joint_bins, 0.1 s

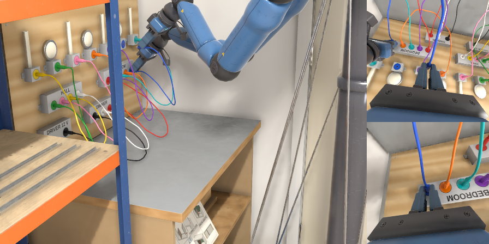R joints 6 35 72 5 -63 -6, 785 -272 222, 69 0 -72, 0 100 0, 13. L joints -37 37 95 -25 -93 27, 647 -91 361, 71 0 -71, -1 100 0, 11. Torso joints 701. Base. Camera -215 1583 690, 37 -87 -32, -92 -38 -2

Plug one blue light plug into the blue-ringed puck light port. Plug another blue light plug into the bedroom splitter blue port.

128 128 127 128 128 128 65 128 128 127 128 128 128 0 128 128 128 128
